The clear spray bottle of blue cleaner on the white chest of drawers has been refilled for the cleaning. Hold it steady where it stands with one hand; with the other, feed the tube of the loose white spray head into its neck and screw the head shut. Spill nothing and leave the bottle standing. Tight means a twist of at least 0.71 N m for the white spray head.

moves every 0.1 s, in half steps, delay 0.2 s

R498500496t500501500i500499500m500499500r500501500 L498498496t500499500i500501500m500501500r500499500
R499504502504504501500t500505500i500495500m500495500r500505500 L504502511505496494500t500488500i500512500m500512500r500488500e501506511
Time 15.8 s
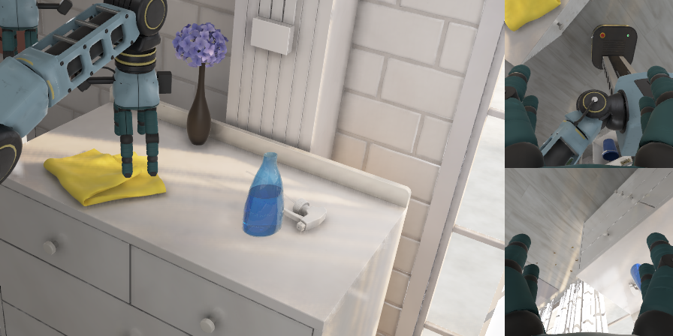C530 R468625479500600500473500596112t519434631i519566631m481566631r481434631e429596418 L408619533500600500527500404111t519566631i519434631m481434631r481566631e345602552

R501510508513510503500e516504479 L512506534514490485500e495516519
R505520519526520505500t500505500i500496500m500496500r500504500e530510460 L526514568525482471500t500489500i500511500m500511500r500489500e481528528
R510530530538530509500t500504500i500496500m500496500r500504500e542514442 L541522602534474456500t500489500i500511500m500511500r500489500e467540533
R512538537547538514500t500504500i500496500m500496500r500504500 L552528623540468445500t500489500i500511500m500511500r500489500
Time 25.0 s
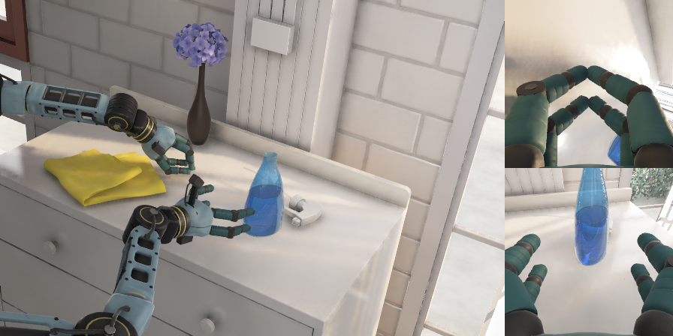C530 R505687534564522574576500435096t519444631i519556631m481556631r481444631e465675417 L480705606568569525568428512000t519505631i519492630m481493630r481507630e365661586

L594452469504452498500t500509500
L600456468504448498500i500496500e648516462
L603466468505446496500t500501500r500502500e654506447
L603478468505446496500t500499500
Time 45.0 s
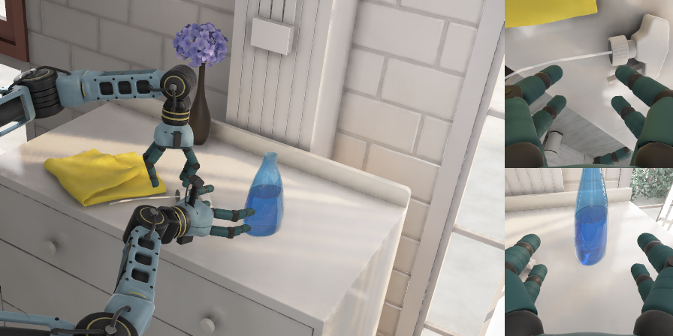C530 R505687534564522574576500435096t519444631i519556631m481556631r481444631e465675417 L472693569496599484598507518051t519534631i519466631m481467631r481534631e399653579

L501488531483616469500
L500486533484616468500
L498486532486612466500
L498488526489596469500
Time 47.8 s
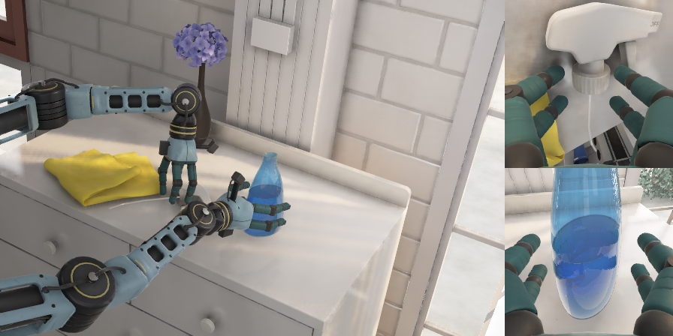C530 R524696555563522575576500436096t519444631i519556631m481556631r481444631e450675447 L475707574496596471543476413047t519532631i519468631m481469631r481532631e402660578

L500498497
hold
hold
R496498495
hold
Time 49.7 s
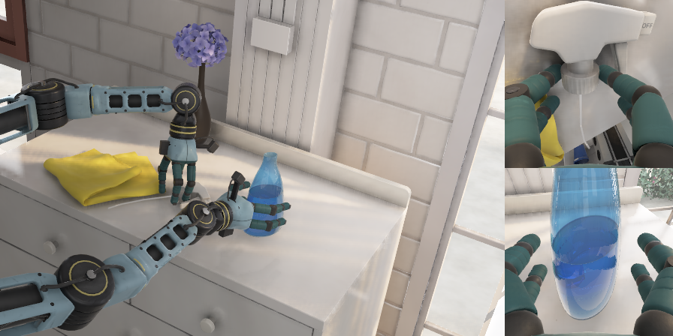C530 R525696554563522574576500435096t519444631i519556631m481556631r481444631e450675448 L475707574496596471543476413030t518515633i519468634m481459631r481541631e402659577

Rt500505500i500495500m500495500r500505500 L512418494491510486500
Rt500505500i500494500m500495500r500506500 L526402489485520471500
Rt500505500m500495500 L537392488480528457500
Rt500505500i500494500m500495500r500506500 L551386486475536441500
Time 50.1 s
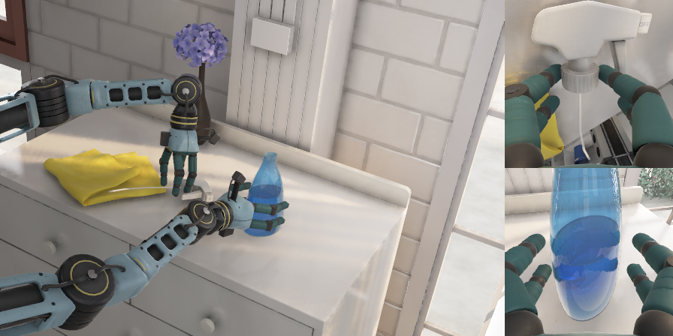C530 R525696555563522574576500435084t519450631i519550631m481551631r481450631e450675448 L477699574498595469541472413030t519515633i519468634m481459631r481541631e402657577

Rt500505500i500494500m500495500r500506500 L559380485475540428500
Rt500505500i500494500m500495500r500506500 L566378483475542418500
Rt500505500i500495500m500495500r500505500 L570374481478540413500
Rt500505500i500495500m500495500r500501500 L571370479484536409500
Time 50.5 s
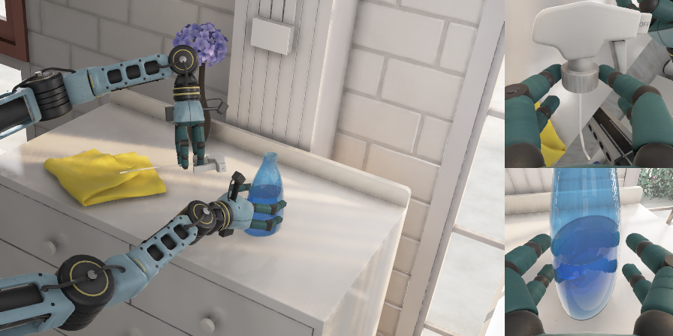C530 R525696554563522574576500435073t519455631i519545631m481546631r481455631e450675448 L483683573515589458518456412030t519515633i519468634m481459631r481541631e403654577

Rt500505500i500495500m500495500 L573368480489532406500
Rt500505500i500495500m500495500 L573366480493526404500
Rt500505500i500495500m500495500 L572364482495522401500
Rt500501500i500498500m500498500r500502500 L571362479498514400500
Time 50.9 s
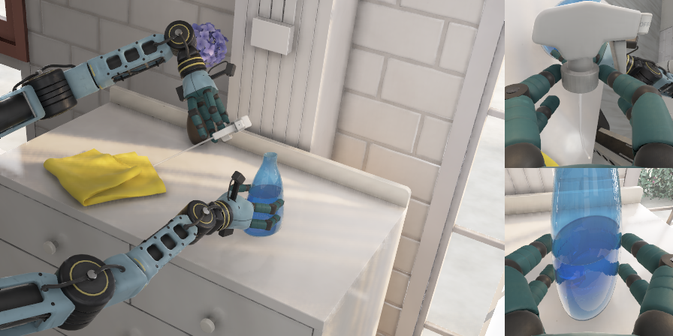C530 R525696555563522574576500435060t519462631i519539631m481540631r481458631e450675448 L498659569546566440468450420030t519515633i519468634m481459631r481541631e406651575

Rt500511499i500482498m500482498r500519499 L569364480501510403500
Rt500522495i500466491m500466492r500536493 L559380482504504415500
Rt500530491i500456484m500456485r500546486 L547406485504500432500
Rm500457484 L529442489502498458500
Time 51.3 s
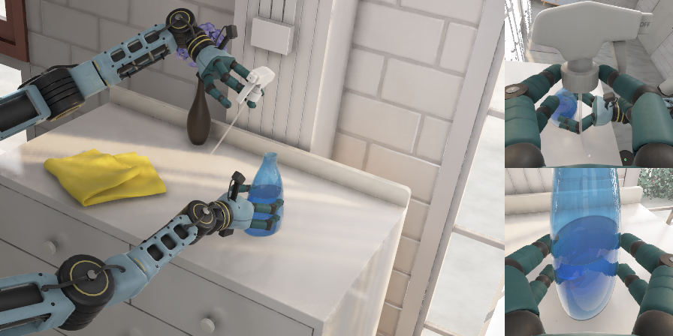C530 R525696555563522574576500435057t519464631i519537631m481538631r481458631e450675448 L510636566567533433437476426030t519515633i519468634m481459631r481541631e411649571

Rr500543486 L515472494
Rt500527492i500457483 L504490495500498493500
Rm500456484
hold
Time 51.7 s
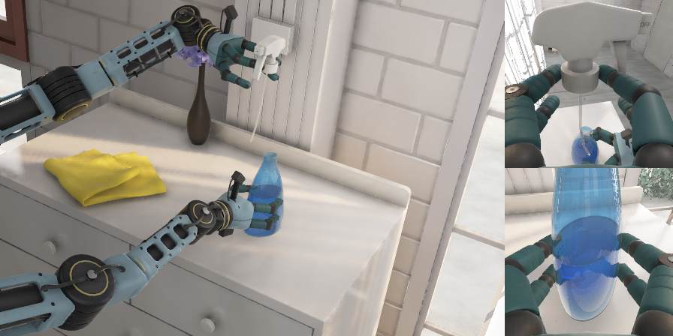C530 R525696555563522574576500435053t519466630i519536631m481537631r481461631e450675448 L517624565573513433433497426030t519515633i519468634m481459631r481541631e415647567

hold
hold
hold
R495498494 L495498494
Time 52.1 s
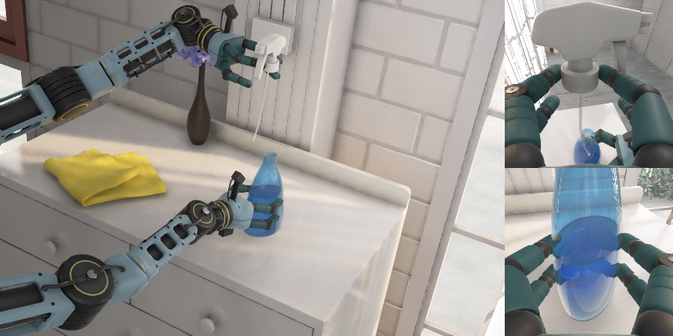C530 R525696555563522574576500435053t519466630i519536631m481537631r481461631e450675448 L517623565574513434433497426030t519515633i519468634m481459631r481541631e415647567

hold
hold
R496498492
hold
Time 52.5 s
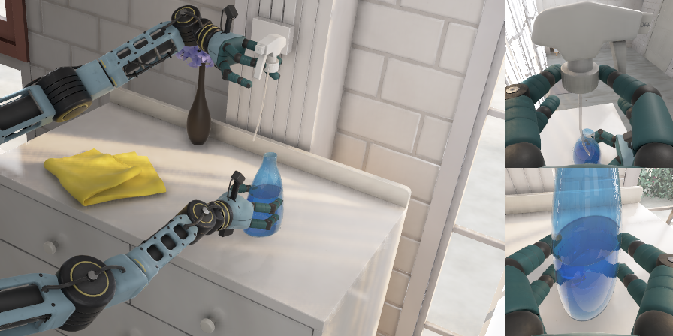C530 R525696555563522574576500435053t519466630i519536631m481537631r481461631e450675448 L517623565574513434433497425030t519515633i519468634m481459631r481541631e415647567

hold
R495498494
L502500491498500499500
L509500482498500496500
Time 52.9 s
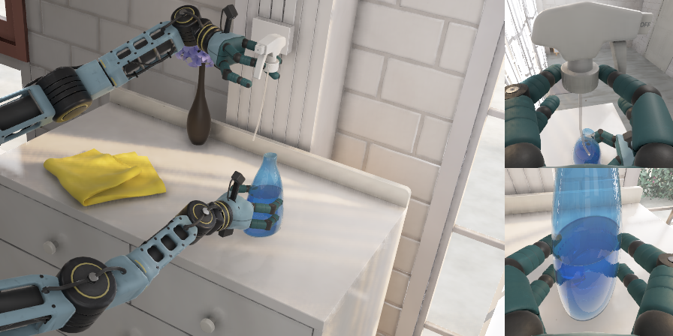C530 R524696554563522574576500435053t519466630i519536631m481537631r481461631e450675447 L517623565574513434433497425030t519515633i519468634m481459631r481541631e415647567

L519504472496500495500
L528508463495500494500
L528514463493500492500
L523520467
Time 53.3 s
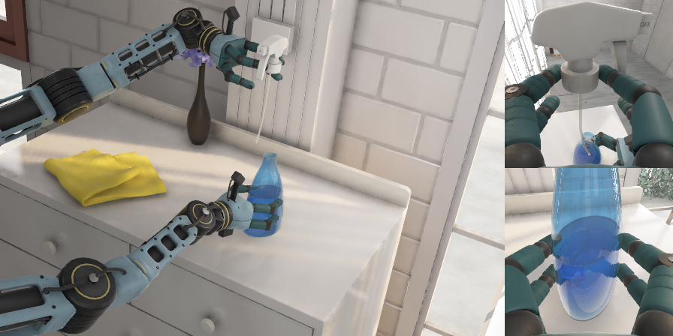C530 R524696554563522574576500435053t519466630i519536631m481537631r481461631e451676447 L519624563574511433433497426030t519515633i519468634m481459631r481541631e416648566

L512530471496500495500
L503540480
L495554484
L491566486
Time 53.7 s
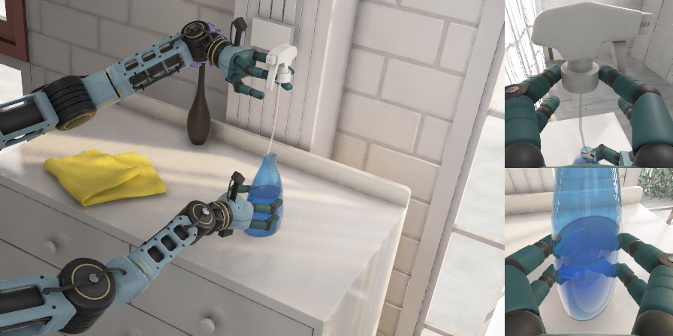C530 R524696554563522574576500435053t519466630i519536631m481537631r481461631e450676447 L524627558574507433433497426030t519515633i519468634m481459631r481541631e418652565

L488578486
L489586484
L490592487
L491590488
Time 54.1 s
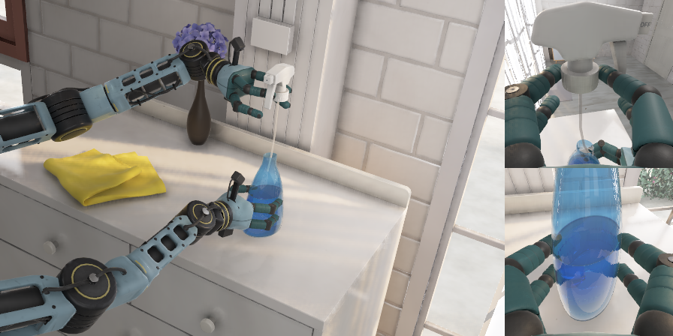C530 R524696554563522574576500435053t519466630i519536631m481537631r481461631e450676447 L523637556574506433433498426030t519515633i519468634m481459631r481541631e414661568

L494588491
L496584492e487534500
Rt500529491i500455482m500455483r500545485 L496574495e492530497
L495560496e495524496
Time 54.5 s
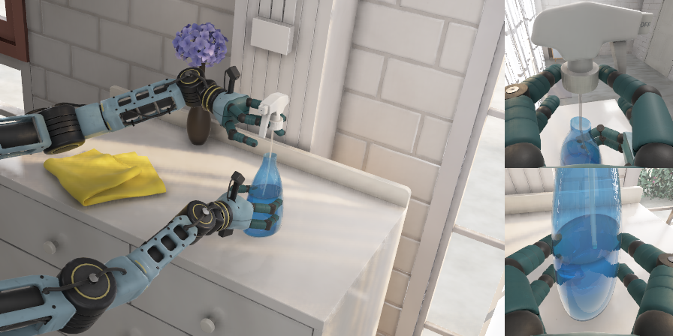C530 R524696554563522574576500435053t519466630i519536631m481537631r481461631e450676447 L522652555574506433433498426030t519515633i519468634m481459631r481541631e410671570

L497540498
hold
L498508496
hold
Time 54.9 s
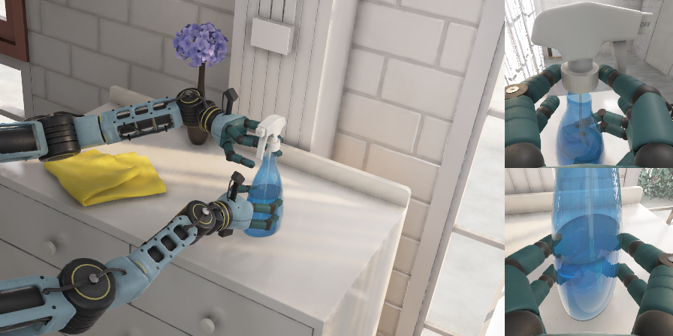C530 R524696554563522574576500435053t519466630i519536631m481537631r481461631e451676447 L522664555574505433433498426030t519515633i519468634m481459631r481541631e409675570

hold
hold
hold
hold
hold
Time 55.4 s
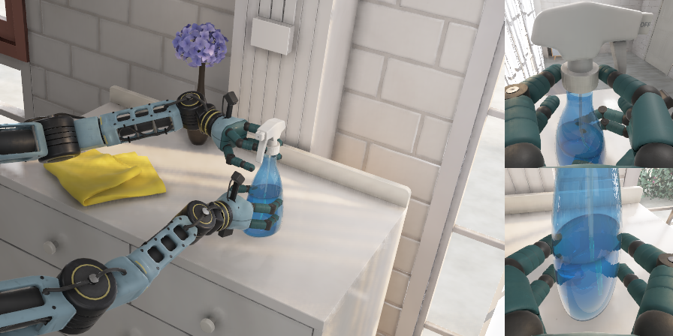C530 R524696554563522574576500435053t519466630i519536631m481537631r481461631e451676447 L522665555574506433433498426030t519515633i519468634m481459631r481541631e409676570

L497496498
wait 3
L500498493508500509500
L503500492515500517500
L503504492517500518500
L499510494513498513500
L498514496
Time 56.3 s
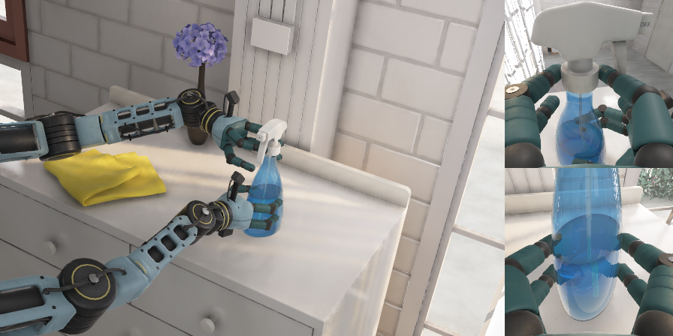C530 R524696554563522574576500435053t519466630i519536631m481537631r481461631e451676447 L522665555574509433433497426030t519515633i519468634m481459631r481541631e409674570

L497514498
L496512499
L493506500
L490504503
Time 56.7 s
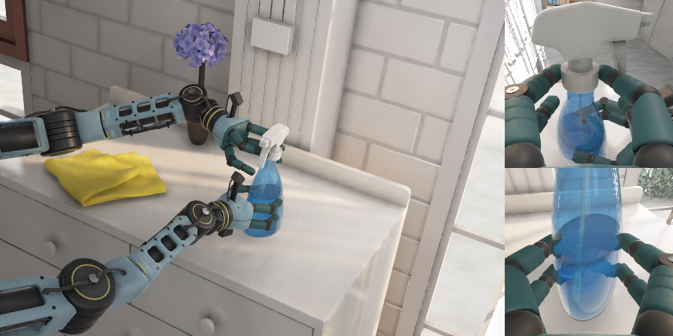C530 R524696554563522574576500435053t519466630i519536631m481537631r481461631e451676447 L523667555573518435434498425030t519515633i519468634m481459631r481541631e410672570

L490500503497502498500
L492502501495502494500
L494502498490500490500
L496504495488500486500
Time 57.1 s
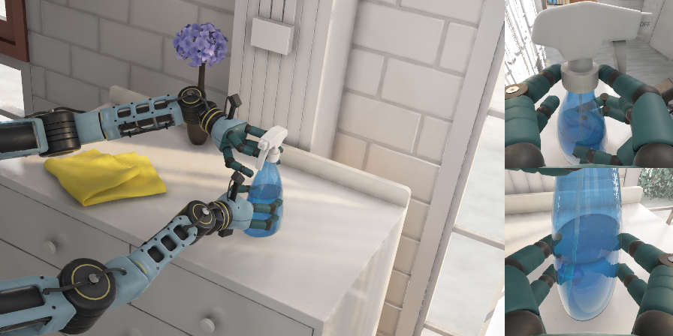C530 R524696554563522574576500435053t519466630i519536631m481537631r481461631e451676447 L522669555573518434434498425030t519515633i519468634m481459631r481541631e409673571

L498506493488500486500
L499508494490500490500
L498510496
L498512496
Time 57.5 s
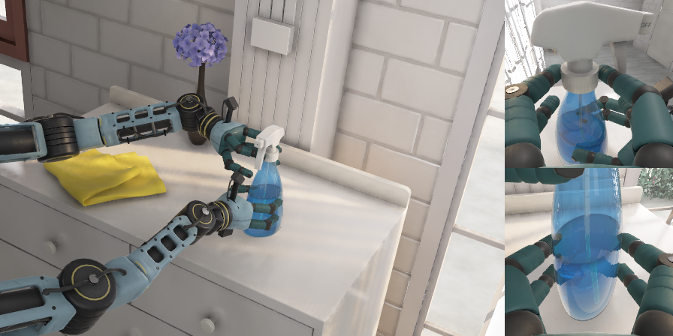C530 R524696554563522574576500435053t519467630i519536631m481537631r481461631e451676447 L522669555574509433433498426030t519515633i519468634m481459631r481541631e408677570

L498510496
L499508494
L502506494
L501506496
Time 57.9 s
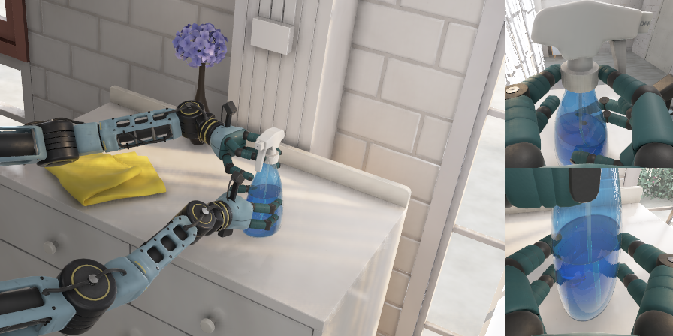C530 R524696554563522574576500435053t519466630i519536631m481537631r481461631e451676447 L522671555574506433433497426030t519515633i519468634m481459631r481541631e408678569

L498504496
L497504498
hold
hold
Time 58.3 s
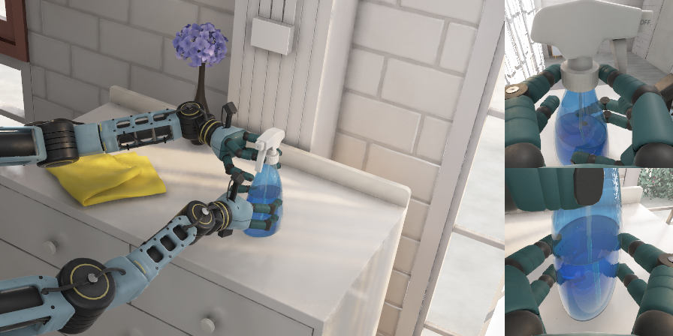C530 R524696554563522574576500435053t519467630i519536631m481537631r481461631e450676447 L522671555574505433433498426030t519515633i519468634m481459631r481541631e409679569

L500504500t500494498i500510499
L503504502t500499500i500500499
L506504505t500502500i500498500m500498500r500502500
L506504509t500504499i500495499m500495500r500505500
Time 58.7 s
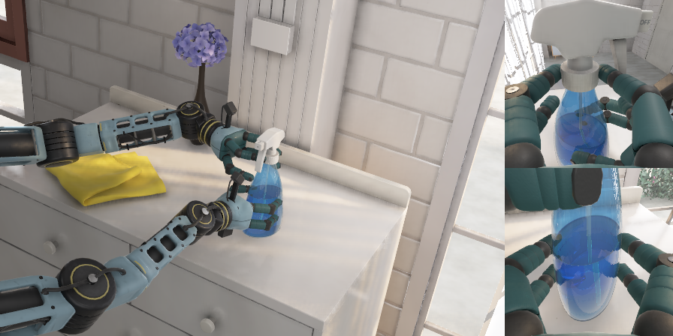C530 R524696554563522574576500435053t519466630i519536631m481537631r481461631e451676447 L522671555574505433433498426030t519515633i519468634m481459631r481541631e409678569

L496500515t499511498i500494499m500492500r500508500
L483496519t499517496i500500498m500496500r500503500
L471488525493496510500t499514496i500503498m500502500r500498500
L462480526486492522500t500506498i500505499m500507500r500493500
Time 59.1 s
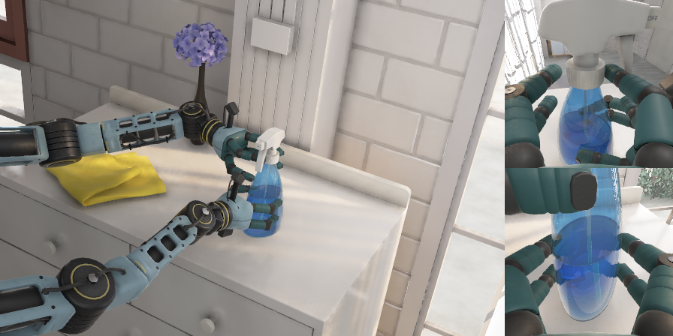C530 R524696554563522574576500435053t519466630i519536631m481537631r481461631e451676447 L523672556574506433433497426039t520521634i519465633m481456631r481544631e410678568

L466472522472486539500t500498500i500504499m500509500r500491500
L472464514461482554500t500496501m500510500r500490500
L480458503450474568500t500497501m500510500r500490500
L487454497440468578500m500508500r500492500
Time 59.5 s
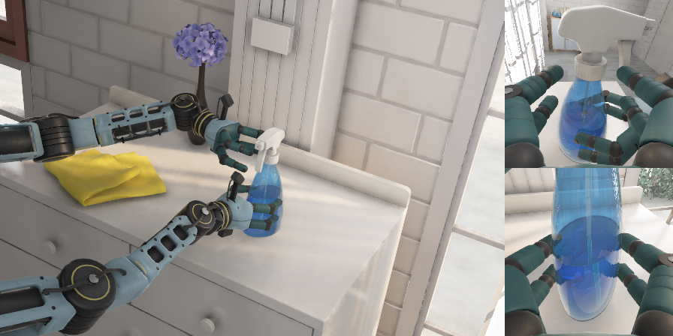C530 R524696554563522574576500435053t519467630i519536631m481537631r481461631e451676447 L519670561576508435436489424051t519535630i519467632m481457631r481543631e404677573

L490452493435460581500t500499500
L493452492431454580500
L494454491429450579500
L497456490429446576500
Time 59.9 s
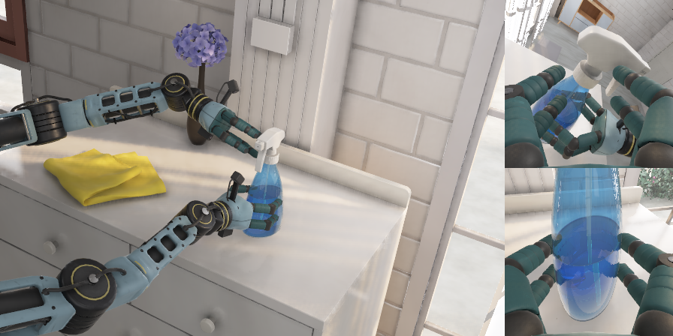C530 R524696554563522574576500435053t519466630i519536631m481537631r481461631e451676447 L516663562580522444466440428046t519531631i519469631m481468631r481532631e399669578

L497458490428442574500
L499460489429436569500e511432496
L499462489430432565500e512436491
L499464489430428562500
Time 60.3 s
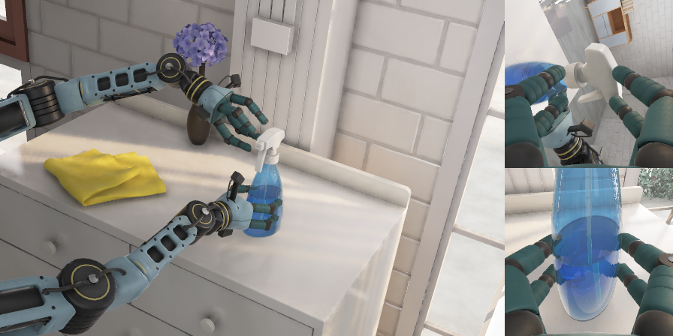C530 R524696554563522574576500435053t519467630i519536631m481537631r481461631e451676447 L516657561581536454511413452045t519531631i519469631m481469631r481531631e398659579

L500468487431424558500
L501468486431420553500
L501470486432416549500
L501472486435412546500
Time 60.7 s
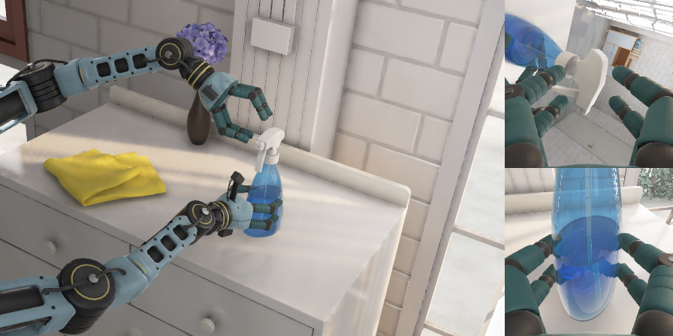C530 R524696554563522574576500435053t519467630i519536631m481537631r481461631e451676447 L516651560580552470557418509045t519531631i519469631m481469631r481531631e400649578

L504476485437410540500
L504478485438406535500
L505480484440404529500
L505482484442402526500
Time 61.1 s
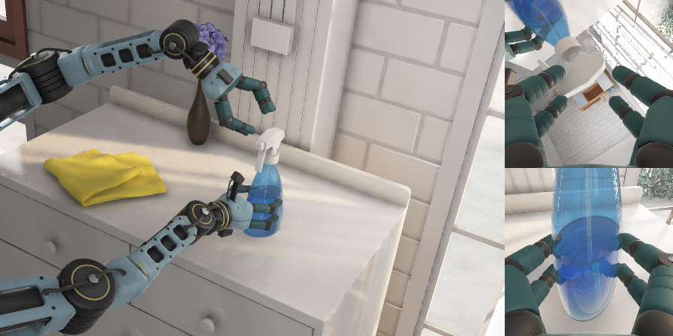C530 R524696554563522574576500435053t519466630i519536631m481537631r481461631e451676447 L517647559575565485557449565045t519531631i519469631m481469631r481531631e405641573

L505484484445400523500
L506486482448396518500
L506488482450394512500
L508490483454392508500
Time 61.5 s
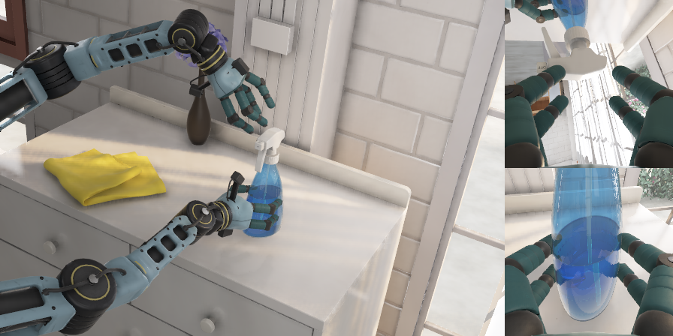C530 R524696554563522574576500435053t519466630i519536631m481537631r481461631e451676447 L518644557567574501515485598045t519531631i519469631m481469631r481531631e411634566

L508494483455392503500
L509496482459394501500
L508498483468406498500
L504498485477426497500
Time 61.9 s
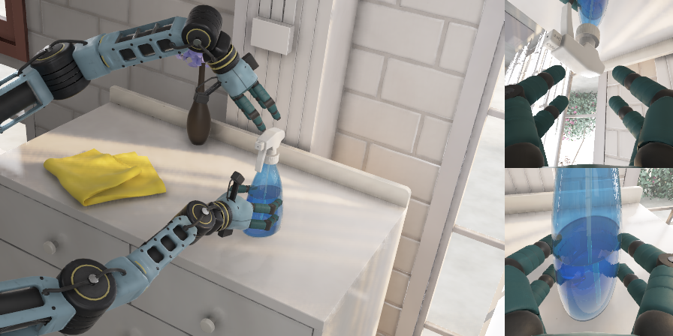C530 R524696554563522574576500435053t519466630i519536631m481537631r481461631e451676447 L519643555556581517456512589045t519531631i519469631m481469631r481531631e418629555

L500498490487454497500
hold
hold
L498500496501498498500
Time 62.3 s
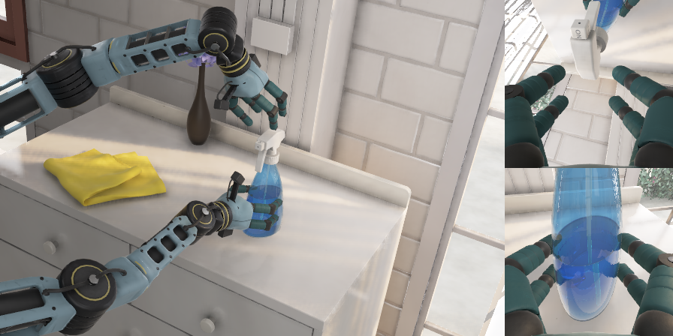C530 R524696554563522574576500435053t519466630i519536631m481537631r481461631e451676447 L520643554546584528421524557045t519531631i519469631m481469631r481531631e424627543

hold
hold
hold
L501514498t500497500i500505499m500505499r500495499
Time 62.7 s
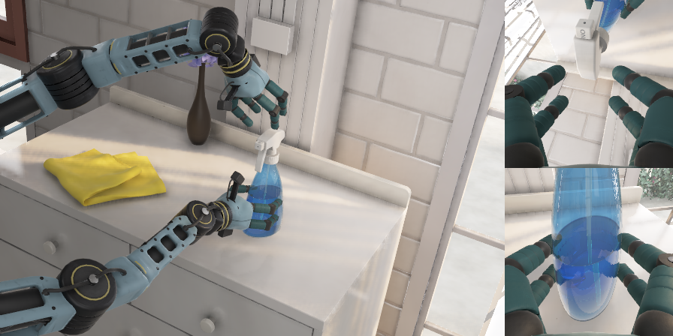C530 R524696554563522574576500435053t519466630i519536631m481537631r481461631e451676447 L520643554546584529420525554045t519531631i519469631m481469631r481531631e425627542

L508530499500502500500t500490499i500515497m500516497r500485497
L513544500t500495500i500507499m500508499r500493499
L514546501t500501501i500498501m500498501r500502501
L514544501t500504501
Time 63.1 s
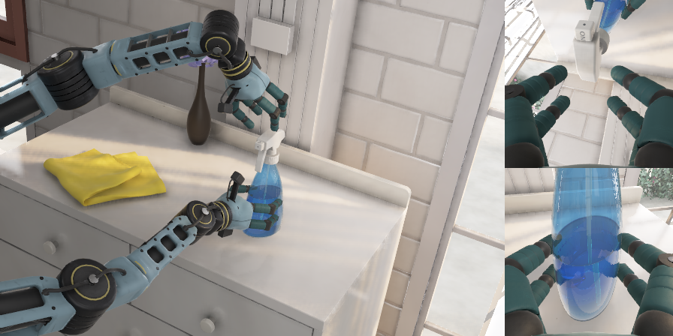C530 R524696554563522574576500435053t519467630i519536631m481537631r481461631e451676447 L521644554546584529420525554042t519529631i519471631m481471631r481529631e425628543

L514540501m500494501
L508528499
hold
hold
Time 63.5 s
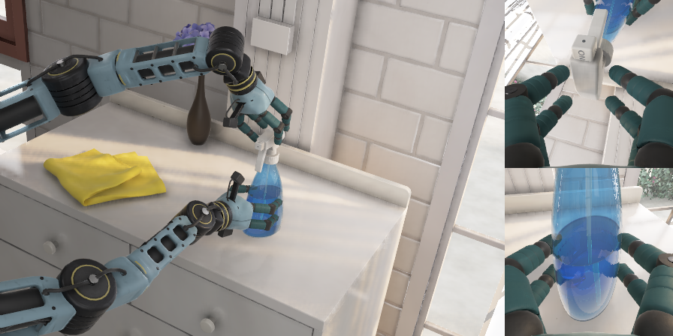C530 R524696554563522574576500435053t519466630i519536631m481537631r481461631e451676447 L524652554546584528420525555038t519528631i519473631m481473631r481527631e426631543

hold
L497500498
hold
L497500498506510505500t500496499i500505499m500505499r500495499
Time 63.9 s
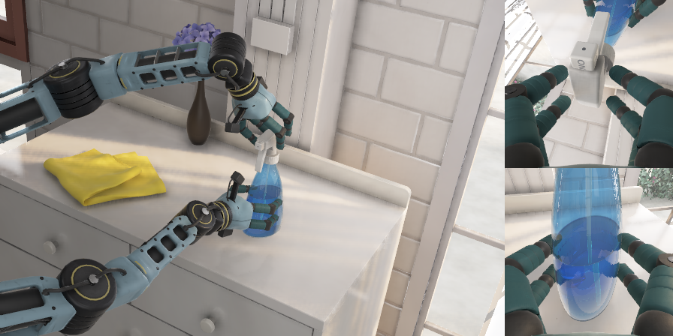C530 R524696554563522574576500435053t519466630i519536631m481537631r481461631e451676447 L525654555546584528420525555039t519528631i519472631m481472631r481528631e427632543

L495500496516528509500t500489497i500516496m500516496r500484496
L495500496531556519500t500495499i500507499m500507499r500493499
L495498496547584528500t500489497i500517495m500517495r500483495
L497498498557604534500t500504502i500495502m500494502r500505502
L495498496562614537500i500494502m500492502r500505501
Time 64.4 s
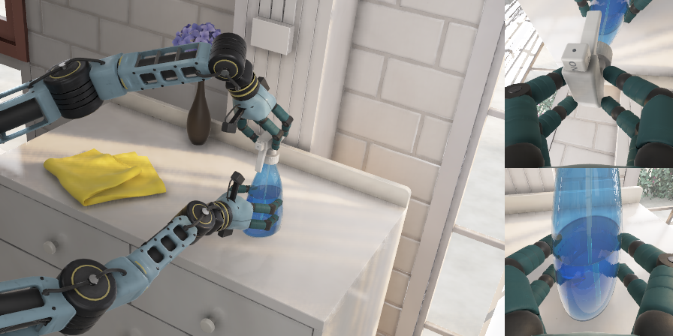C530 R524696554563522574576500435053t519467630i519536631m481537631r481461631e451676447 L525654555546584528427517567024t519520630i519480630m481481629r481521630e427632543

L495500496564616539500t500507502i500492502m500489503r500505501
L497500498565618540500t500503500i500495501m500495501
L498502496565618540500m500499500
L498500496565618540500r500498500
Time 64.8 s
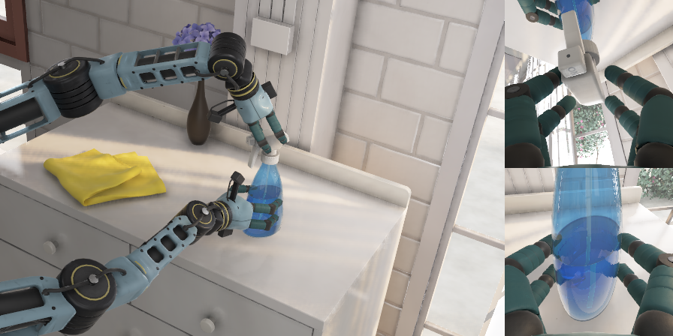C530 R524696554563522574576500435053t519467630i519536631m481537631r481461631e450676447 L525654555546584528481479596034t519524631i519474632m481476631r481527632e427632544

L497502498566618538500i500502500
L496500499566618538500i500504499r500497499
L496500499565618540500i500506499r500497499
L496500499565618540500i500507498r500496499
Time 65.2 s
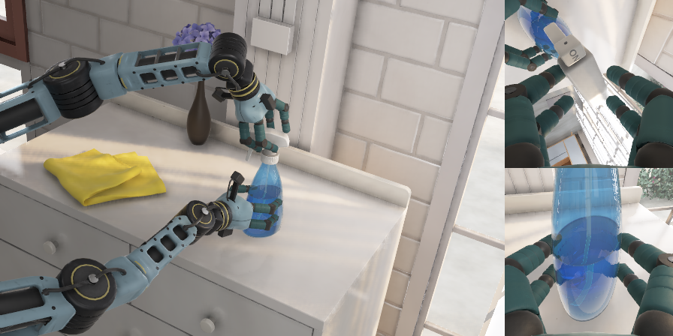C530 R524696554563522574576500435053t519466630i519536631m481537631r481461631e450676447 L525654554546584528549450571039t519525631i519470632m481475631r481528632e427632543

L497502498565618540500i500509498r500495499
L498504499565620540500i500510498
L500508500567620541500i500510498r500493500
L499510502567618541500i500511498r500491500
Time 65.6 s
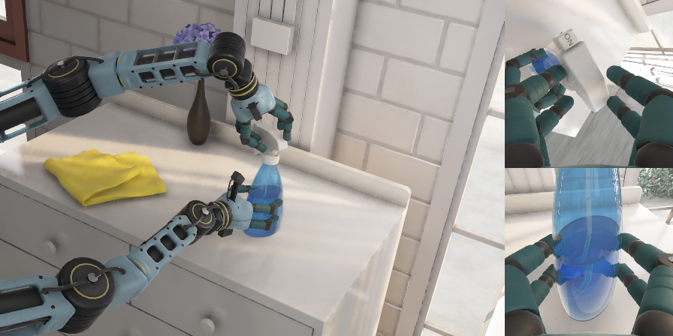C530 R524696554563522574576500435053t519467630i519536631m481537631r481461631e450675447 L525654554546584528585449512039t519525631i519469632m481475631r481529631e426631544

L499510502567618541500i500512498r500489500
L499506502567618541500i500514497r500487499
L500506503556598533500i500515497r500485498
L500506503537562521500i500516497r500483498
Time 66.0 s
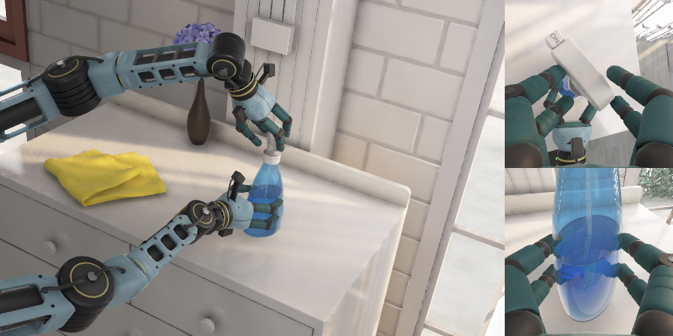C530 R524695554563522574576500435053t519467630i519536631m481537631r481461631e450675448 L525654554546584528571483432039t519525631i519469632m481475631r481532632e426631544

Li500517497r500482498
L498498499i500517496r500483497
Li500518496r500483497
Li500518495r500483496
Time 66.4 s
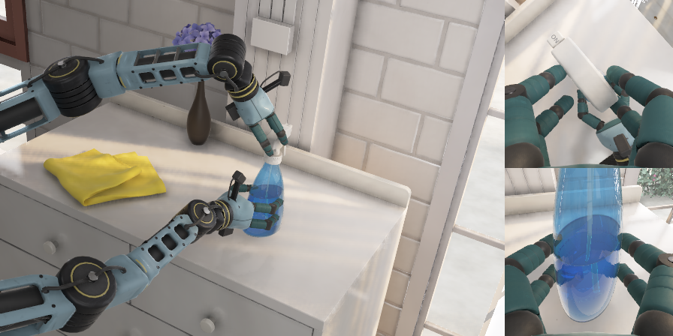C530 R525695554563523574576501435053t519467630i519536631m481537631r481462631e450675447 L525655554546584528536511407038t519525631i519470632m481475631r481529632e426632544

L500498497497494498500t500505500i500514496m500495500r500488497
L500496497483468489500i500513496r500489497
L500496497469438478500r500490497
L497494498455416470500i500510497
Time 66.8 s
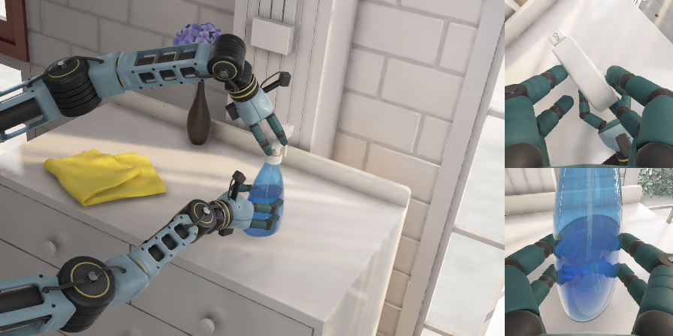C530 R525695554563523574576501435053t519467630i519536631m481537631r481462631e450675447 L525655554546584528535512407037t519526631i519472631m481474631r481527632e426632544

L495490496452408468500i500507498r500493498
L490476497458426473500i500504499r500496498
L482456494469450481500i500501500r500499498
L472436494477466487500i500498501r500502499
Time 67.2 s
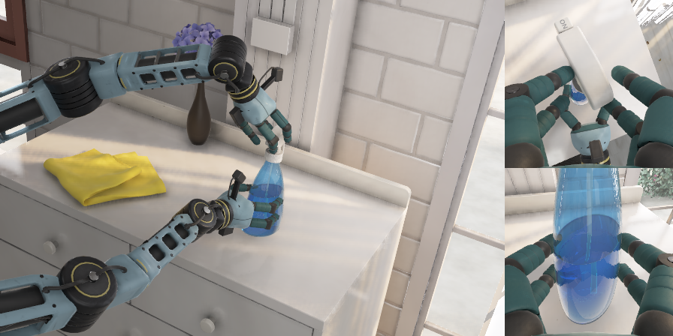C530 R524695554563523574576500436053t519467630i519536631m481537631r481462631e451675447 L525656554545584529568488428034t519530631i519479629m481471631r481522631e426632544

L468432493479468489500i500493502r500503500
L476450495463442482500i500491502r500506501
L485470496445412473500i500492501r500507501
L492486497432390468500r500506501
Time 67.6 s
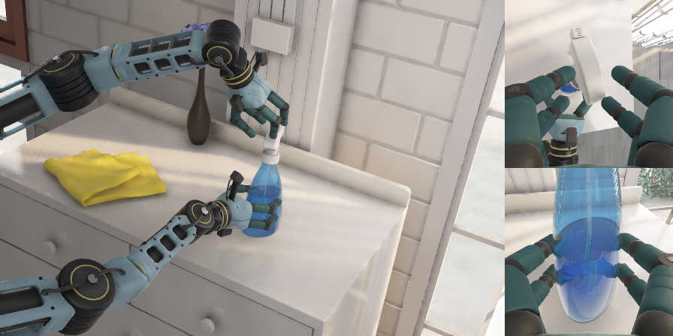C530 R524695554563522574576500435053t519467630i519536631m481537631r481462631e451676447 L521647554546585527582471451035t519530631i519478630m481470631r481522629e425629544

L495494496426380466500r500504501
L497498498426378466500
L496500499426376468500
L497500500425376470500
